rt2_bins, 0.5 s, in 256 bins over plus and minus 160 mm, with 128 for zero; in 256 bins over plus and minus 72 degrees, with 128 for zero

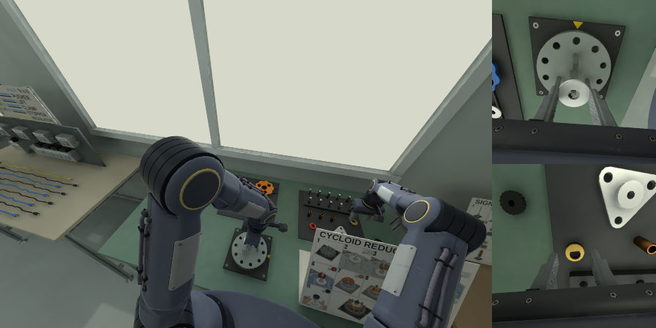R 600 -388 48, 0 0 -100, -5 100 0, 45. L 343 78 121, -1 15 -99, -100 0 1, 43. Base. Camera 55 20 762, 73 19 -65, 25 -97 0

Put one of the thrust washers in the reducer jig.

0 128 128 128 128 128 128 151 128 128 93 128 128 128 179 128 128 128
